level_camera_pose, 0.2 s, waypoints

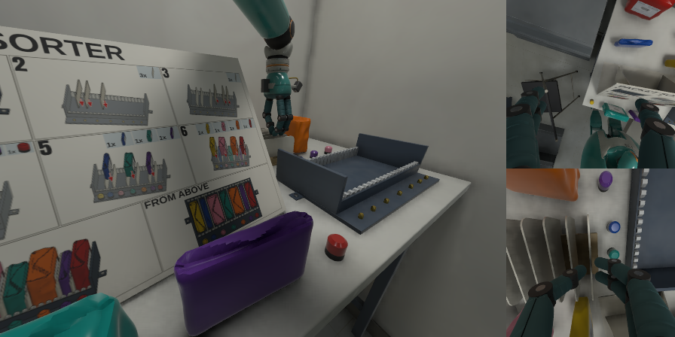R 65 99 500, 1 100 -2, 50 -2 -86, 11, tips 0 -15 146, 12 14 147, -12 14 147. L -404 -152 73, 0 100 0, 71 0 71, 126, tips 0 75 145, 12 -74 147, -12 -74 147. Base. Head -45 24. Camera 205, 0 41 91, 100 0 0
R516525375501600498550498414011t500500500i500500500m500500500 L399462268500600500571500571126t500500500i500500500m500500500 B500500500 E500500

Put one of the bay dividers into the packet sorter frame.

R515530375501600498550498414012
